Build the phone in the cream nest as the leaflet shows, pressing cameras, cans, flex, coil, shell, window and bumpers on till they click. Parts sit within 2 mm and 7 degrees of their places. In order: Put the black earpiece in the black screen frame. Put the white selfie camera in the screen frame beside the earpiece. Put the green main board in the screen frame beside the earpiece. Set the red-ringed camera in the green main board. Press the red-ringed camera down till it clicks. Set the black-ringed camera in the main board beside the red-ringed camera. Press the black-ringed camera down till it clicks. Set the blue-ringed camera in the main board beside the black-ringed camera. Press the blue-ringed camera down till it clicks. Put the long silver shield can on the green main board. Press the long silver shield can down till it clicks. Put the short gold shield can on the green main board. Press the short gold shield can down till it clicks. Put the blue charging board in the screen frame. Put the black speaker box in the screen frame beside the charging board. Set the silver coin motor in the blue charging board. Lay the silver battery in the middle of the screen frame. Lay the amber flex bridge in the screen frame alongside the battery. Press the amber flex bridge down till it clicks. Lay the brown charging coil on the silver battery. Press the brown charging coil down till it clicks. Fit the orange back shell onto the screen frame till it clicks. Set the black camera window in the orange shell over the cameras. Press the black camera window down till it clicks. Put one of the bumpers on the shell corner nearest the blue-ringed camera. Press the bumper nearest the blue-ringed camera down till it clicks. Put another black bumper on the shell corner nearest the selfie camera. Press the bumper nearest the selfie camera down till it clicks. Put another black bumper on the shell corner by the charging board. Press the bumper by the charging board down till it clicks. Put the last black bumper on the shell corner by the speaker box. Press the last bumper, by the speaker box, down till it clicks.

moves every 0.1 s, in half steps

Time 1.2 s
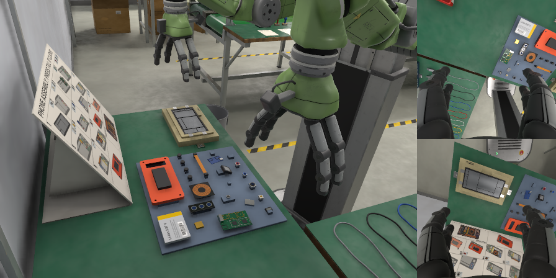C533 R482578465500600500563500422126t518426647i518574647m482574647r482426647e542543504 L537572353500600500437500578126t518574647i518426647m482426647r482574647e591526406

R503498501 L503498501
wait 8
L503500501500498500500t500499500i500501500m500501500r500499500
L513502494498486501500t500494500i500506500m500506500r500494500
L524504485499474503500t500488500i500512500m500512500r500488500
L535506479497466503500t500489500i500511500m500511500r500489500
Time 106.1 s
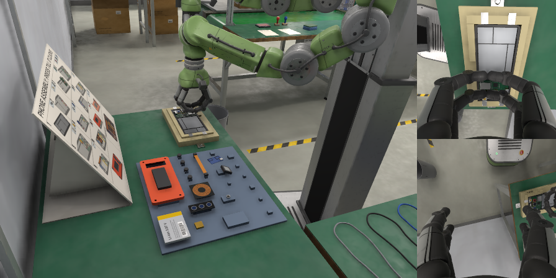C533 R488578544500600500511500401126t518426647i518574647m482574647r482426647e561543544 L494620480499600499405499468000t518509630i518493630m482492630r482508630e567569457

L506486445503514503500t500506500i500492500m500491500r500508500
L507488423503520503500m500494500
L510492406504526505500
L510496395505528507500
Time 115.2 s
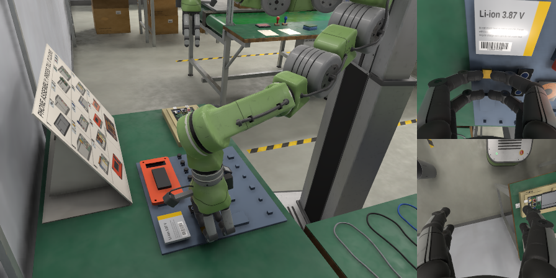C533 R488578544500600500511500401126t518426647i518574647m482574647r482426647e561543544 L509631367511599504464500593010t518513631i518487631m482490629r482510629e560558414

L501492504
L502482506
L500472517500494500500
L495468540500484500500
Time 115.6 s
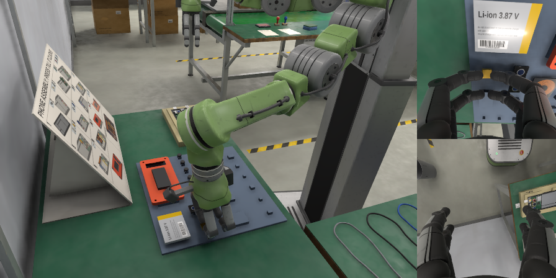C533 R488578544500600500511500401126t518426647i518574647m482574647r482426647e561543544 L509628368511599505463500593010t518513631i518487631m482490629r482510629e561558415

L490468567500476500500
L486472587500468500500
L484476599500464500500
L484480605502462499500
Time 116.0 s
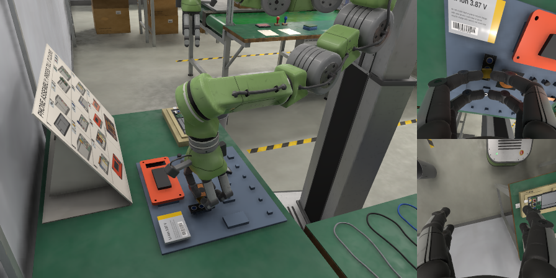C533 R488578544500600500511500401126t518426647i518574647m482574647r482426647e561543544 L506622384509599506444500583010t518513631i518487631m482490629r482510629e564560424

L482484608502462499500
L482486606502462499500
L482488606502460499500
L482490606502460499500
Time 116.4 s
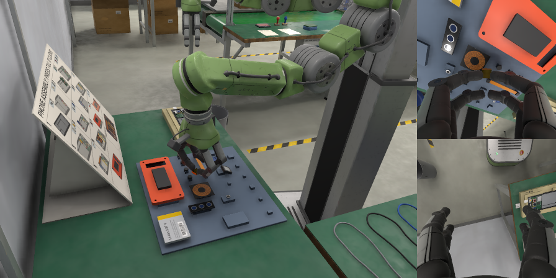C533 R488578544500600500511500401126t518426647i518574647m482574647r482426647e561543544 L501619406507599508424500565010t518513631i518487631m482490629r482510629e567563432

L482492606502462499500
L484494605502462499500
L484494605503462501500
L482496606503460501500
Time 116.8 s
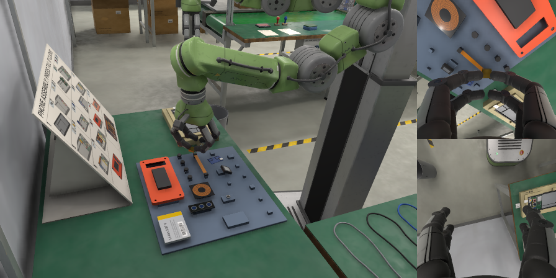C533 R488578544500600500511500401126t518426647i518574647m482574647r482426647e561543544 L497618428505599510409500541010t518513631i518487631m482490629r482510629e569566439

L482496606503460501500
L484498605502462499500
L484498605500462500500
L484500605500462500500
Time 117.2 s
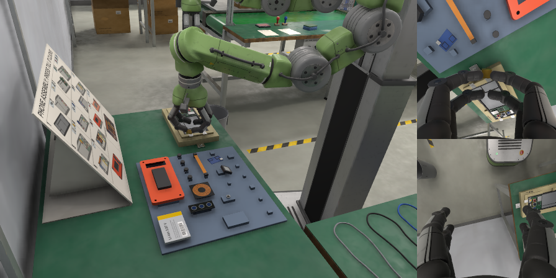C533 R488578544500600500511500401126t518426647i518574647m482574647r482426647e561543544 L493618451502599511401500514010t518513631i518487631m482490629r482510629e568568445

L481502604503462501500
L483504603503460501500
L484506601501462502500
L485510596501464502500
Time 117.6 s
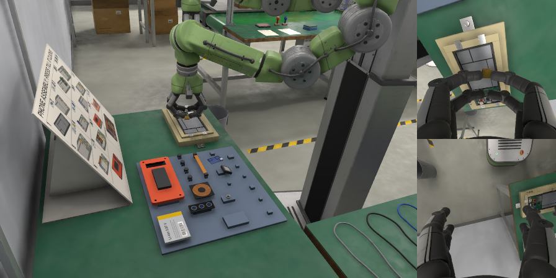C533 R488578544500600500511500401126t518426647i518574647m482574647r482426647e561543544 L489619472499599511401500487010t518513631i518487631m482490629r482510629e565569452

L487512583503468501500
L490516567503474501500
L493518547503482501500
L495518527501488502500
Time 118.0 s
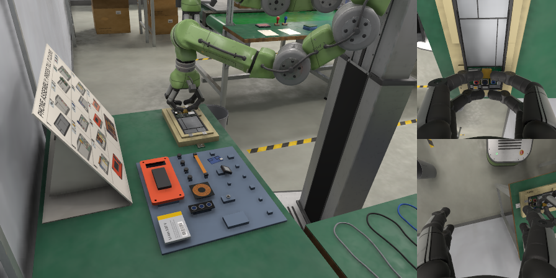C533 R488578544500600500511500401126t518426647i518574647m482574647r482426647e561543544 L486622487497599511405500468010t518513631i518487631m482490629r482510629e561569457

L498512511
L501506504
hold
hold
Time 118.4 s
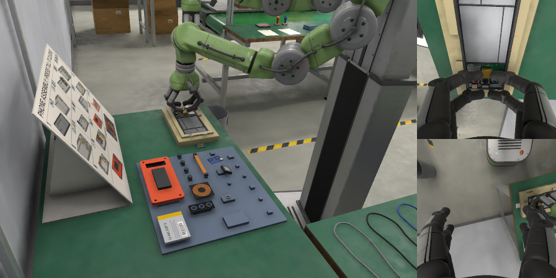C533 R488578544500600500511500401126t518426647i518574647m482574647r482426647e561543544 L485624489496599511406500466010t518513631i518487631m482490629r482510629e561569458

hold
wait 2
L502500495
hold
hold
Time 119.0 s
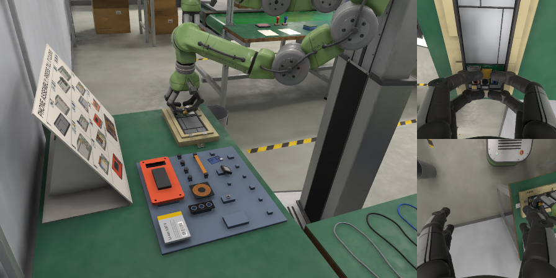C533 R488578544500600500511500401126t518426647i518574647m482574647r482426647e561543544 L485624489496599511406500466010t518513631i518487631m482490629r482510629e561570458

hold
L502500499t500497498i500503499
L502504499498502501500
L502504499
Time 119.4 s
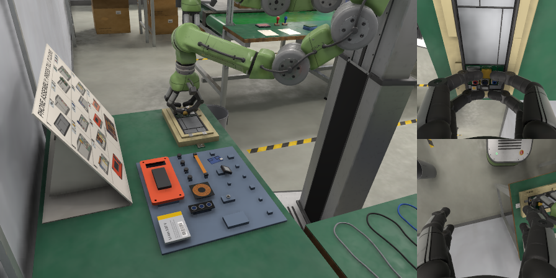C533 R488578544500600500511500401126t518426647i518574647m482574647r482426647e561543544 L485625488496599511406499466010t518513631i518486631m482490629r482510629e561570458

L502504499
hold
hold
L502500499
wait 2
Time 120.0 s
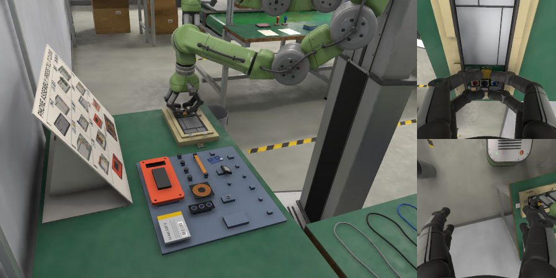C533 R488578544500600500511500401126t518426647i518574647m482574647r482426647e561543544 L485626488496599510406499467010t518513631i518486631m482490629r482510629e561570458

Lt500498499i500503499
Lt500499500i500501500
Lt500501500i500499500m500499500r500501500
Lt500502500i500498500m500498500r500502500
Lt500503500i500497500m500497500r500503500
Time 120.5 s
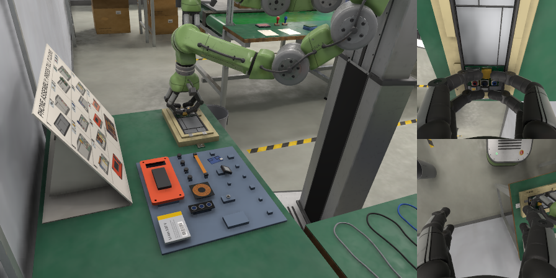C533 R488578544500600500511500401126t518426647i518574647m482574647r482426647e561543544 L485626488496599510406499467011t518513631i518486631m482489629r482510629e561570458

Li500497500
hold
Li500498500
L503498497
L504492492
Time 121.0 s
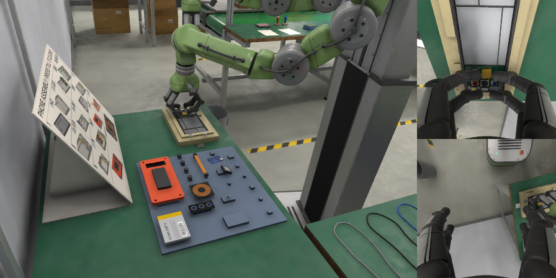C533 R488578544500600500511500401126t518426647i518574647m482574647r482426647e561543544 L485626488496599510406499467017t518516631i518483631m482487629r482513629e561570458

L506488487496500499500
L510490473490498495500i500501500m500499501r500501501
L515496463485498493500m500498501r500502501
L513502466485498495500i500502500
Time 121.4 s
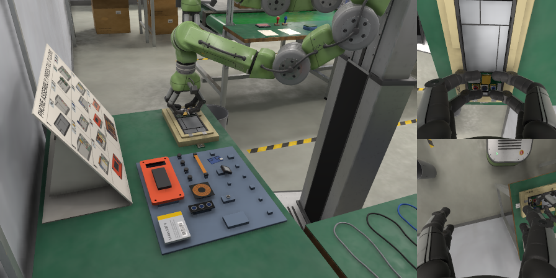C533 R488578544500600500511500401126t518426647i518574647m482574647r482426647e561543544 L487624485497600506406500466017t518516631i518483631m482486630r482513630e562569458

L510504475490500495500
L505504485495500498500
L502500495497500499500
hold
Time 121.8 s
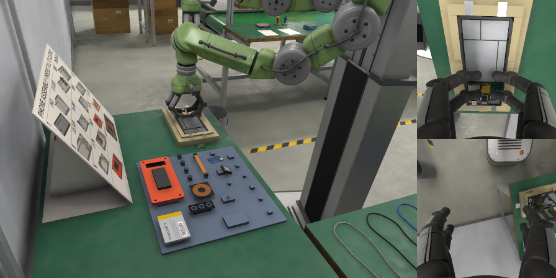C533 R488578544500600500511500401126t518426647i518574647m482574647r482426647e561543544 L488625480500600500406500466015t518516631i518485631m482485630r482515630e562569457

hold
L502500499t500497500i500503500m500502501r500498501
Lt500494500i500505500m500504501r500496501
L502500499i500505500m500505500r500495500
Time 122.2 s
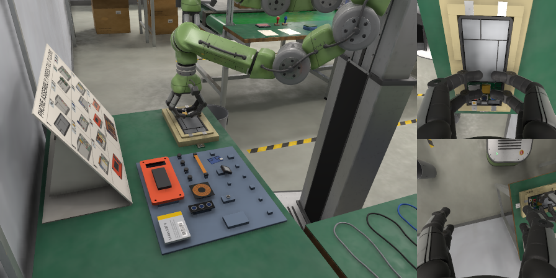C533 R488578544500600500511500401126t518426647i518574647m482574647r482426647e561543544 L488625480500600499406500466010t518513631i518487631m482487631r482513631e562569458

L502500499t500496500i500505500m500506500r500494500
L502502499t500496500i500505500m500506500r500494500
L502504499t500496500i500505500m500505500r500495500
L504508499t500496500i500505500m500504500r500496500
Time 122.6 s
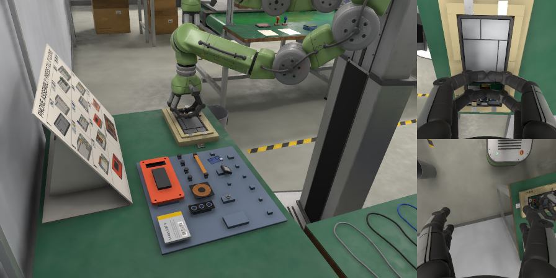C533 R488578544500600500511500401126t518426647i518574647m482574647r482426647e561543544 L488626480500600499406500466000t518507631i518493631m482493631r482507631e562569458

L506512498t500500499i500503498m500503498r500497498
L508518497t500498498i500504497m500505497r500495497
L509524497i500504497m500505498r500495498
L509526497
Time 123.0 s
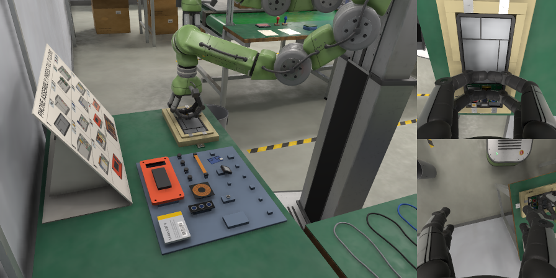C533 R489578544500600500511500401126t518426647i518574647m482574647r482426647e561543544 L488627480499600500406499466000t518507631i518494630m482494629r482506629e562570457

L509526495
hold
L509522497m500504500r500496500
L506508498
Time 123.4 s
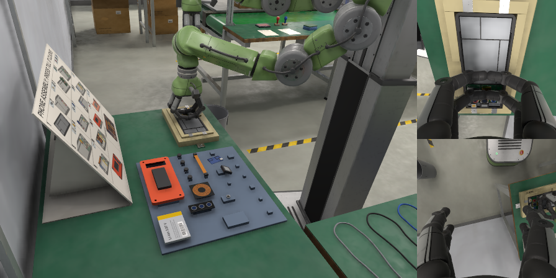C533 R489578544500600500511500401126t518426647i518574647m482574647r482426647e560543544 L488627480499600500406499466000t518507630i518494630m482494628r482506629e562570457

L502494499m500503500
L502484499m500503500
L502476499
L502474499
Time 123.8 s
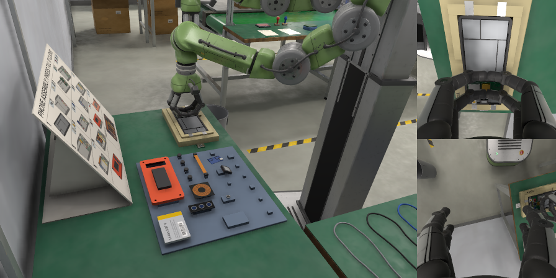C533 R488579544500600500511500401126t518426647i518574647m482574647r482426647e561543544 L488624480500600499406500466000t518507630i518494630m482494631r482506630e562569458

L504476499m500503498r500497498
Lt500499499
Li500503498
hold
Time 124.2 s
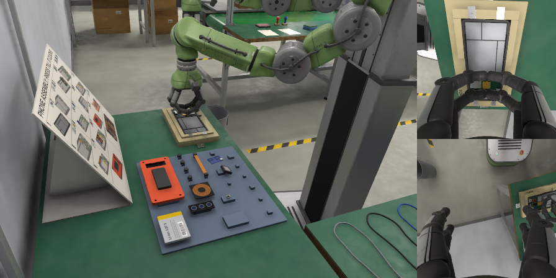C533 R488578544500600500511500401126t518426647i518574647m482574647r482426647e561543544 L488622480500600499406500466000t518507630i518494630m482494630r482506630e561568458

hold
L506488492500492500500
L511480482500482500500t500500499i500500499m500500499r500500499
L515480469501472502500t500503500i500497500m500496500r500504500
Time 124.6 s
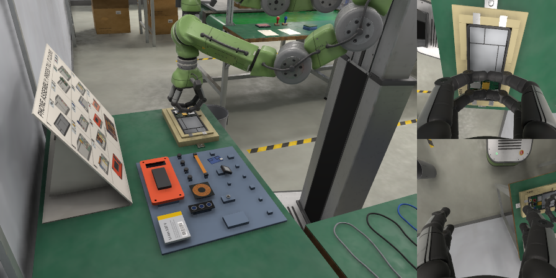C533 R488578544500600500511500401126t518426647i518574647m482574647r482426647e561543544 L489619478500600499409500458000t518508630i518494630m482493630r482507630e562568457

L517486462503466501500t500504500i500494500m500494500r500506500
L520490459503462501500
L520494459500462500500
L520498459500462500500
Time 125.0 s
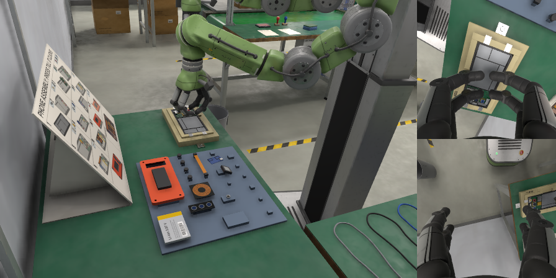C533 R488578544500600500511500401126t518426647i518574647m482574647r482426647e561543544 L493618471499600500422500438007t518511630i518489630m482488630r482512630e567570453

L518498460502462499500
L520500459502462499500m500501500r500499500
L520500459501462502500i500501500
L520502459501462502500
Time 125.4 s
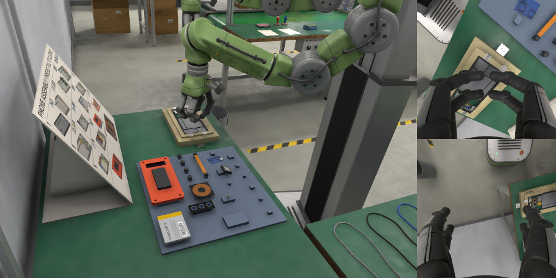C533 R488578544500600500511500401126t518426647i518574647m482574647r482426647e561543544 L497618461498600502444500417007t518512630i518489630m482488630r482512630e572572450

L520504459500462500500t500499500
L520504459500462500500
L520504459501462502500
L520504459501462502500
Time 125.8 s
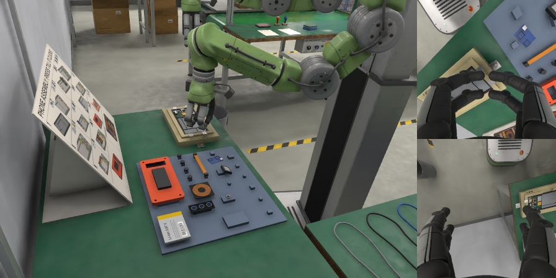C533 R488578544500600500511500401126t518426647i518574647m482574647r482426647e561543544 L501619453497600502469501405005t518511630i518489630m482489630r482511630e577574448

L520506459500462500500
L520506459498462501500
L520506461499462503500
L520508461501462502500
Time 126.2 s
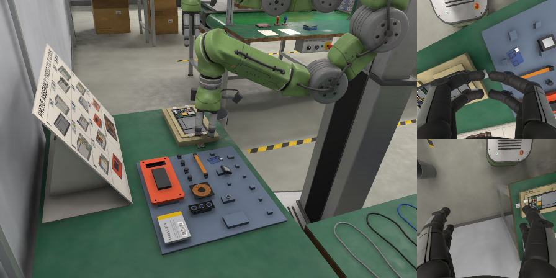C533 R488578544500600500511500401126t518426647i518574647m482574647r482426647e561543544 L504620444495600501497500400005t518511630i518489630m482489630r482511630e582576446

L518508460501462502500
L520510459498462501500
L520512459498462501500
L518512460499462503500
